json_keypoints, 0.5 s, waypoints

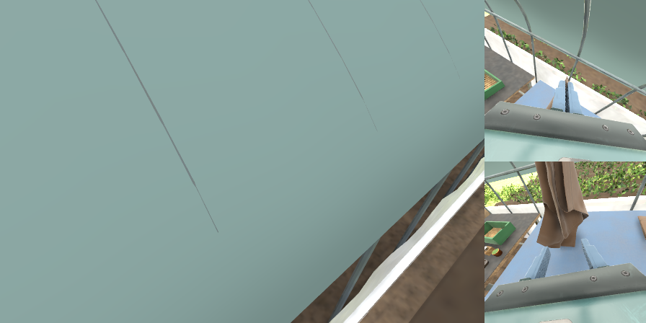R 416 -9 281, 84 34 -42, 38 -93 0, 60. L 638 71 601, 83 36 -42, 40 -92 1, 3. Base. Camera 1344 -1074 1065, -57 49 -66, 64 77 2
{"right": {"points": [315.5, -49.9, 331.5, 400.9, 28.5, 280.8, 431.3, -45.8, 280.7]}, "left": {"points": [537.9, 27.4, 652.0, 642.3, 59.9, 601.2, 633.0, 81.2, 601.0]}, "base": [0.0, 0.0, 0.000]}

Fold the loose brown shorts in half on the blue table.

{"right": {"points": [314.8, -45.6, 333.6, 400.3, 32.7, 283.0, 430.6, -41.7, 282.7]}, "left": {"points": [540.0, 23.4, 651.3, 643.0, 60.1, 600.8, 634.5, 78.3, 600.8]}, "base": [0.0, 0.1, 0.000]}
